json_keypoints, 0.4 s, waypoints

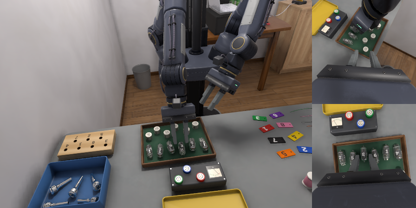R 632 -145 42, 47 4 -88, 8 -100 0, 28. L 525 -39 107, 32 -56 -77, -87 -50 0, 35. Camera 1060 -162 537, -79 -9 -61, -3 99 -11
{"right": {"points": [575.6, -149.3, 147.8, 629.7, -121.0, 41.8, 633.5, -169.2, 41.9]}, "left": {"points": [486.3, 27.9, 198.7, 501.2, -52.3, 106.6, 548.7, -25.2, 106.9]}}

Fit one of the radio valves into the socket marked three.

{"right": {"points": [576.2, -148.5, 128.6, 629.9, -120.6, 22.2, 633.7, -168.8, 22.5]}, "left": {"points": [486.1, 28.0, 198.9, 501.1, -52.3, 106.8, 548.5, -25.1, 107.0]}}
